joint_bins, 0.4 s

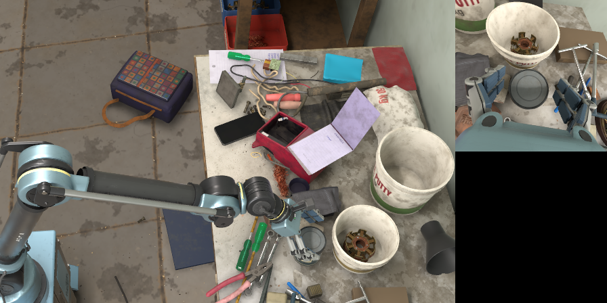R joints -3 24 118 -16 50 -155, 1118 -11 108, 65 -18 -74, -27 -96 0, 106. Camera 736 -713 1748, 9 52 -85, 99 -10 4

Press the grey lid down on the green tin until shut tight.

128 125 125 128 128 128 225
